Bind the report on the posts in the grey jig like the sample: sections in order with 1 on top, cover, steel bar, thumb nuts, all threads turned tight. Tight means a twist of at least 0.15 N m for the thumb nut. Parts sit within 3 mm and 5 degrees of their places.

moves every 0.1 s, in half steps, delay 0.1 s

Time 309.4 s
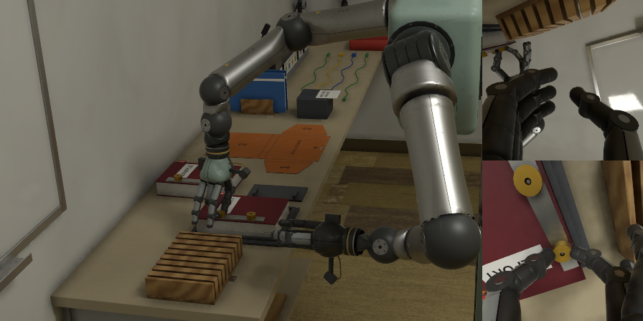C523 R475722709497600496444495417016t500482644i523578645m500516646r477578645e530621754 L510704639411506545456466417015t500518644i523485646m500485646r477485646e578663543

R502498501500512500500
hold
hold
hold
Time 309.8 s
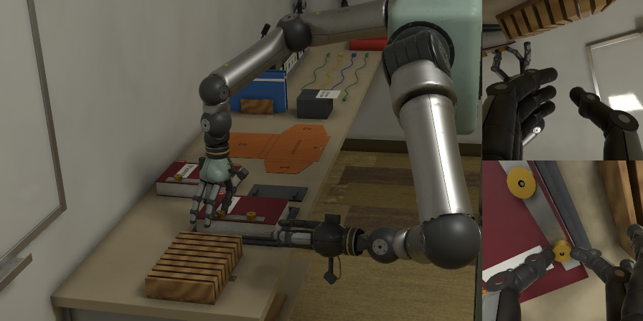C523 R475722710497600496439495421016t500482644i523578645m500516646r477578645e530621754 L510704639411506545456466417015t500518644i523485646m500485646r477485646e578663543

Rt500515494m500476489
Rt500499500m500499500
Rm500501500
R504498499500502500500
Rt500500499
Rm500500499
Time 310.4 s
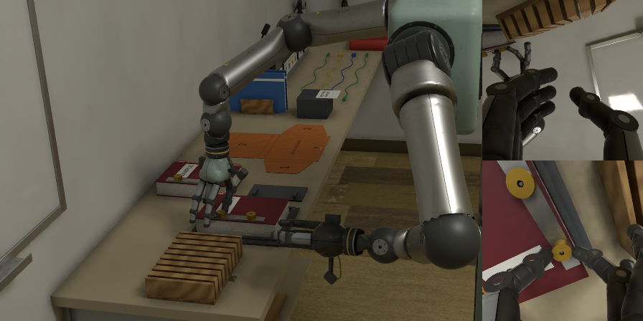C523 R475721710497600496438495422021t500480644i523578645m500518646r477578645e530621754 L510704639411506545456466417015t500518644i523485646m500485646r477485646e578663543

Rt500497500m500502500
Rm500503500
hold
Rt500499500m500501500
R503486503t500496500i500508496m500504500r500508496
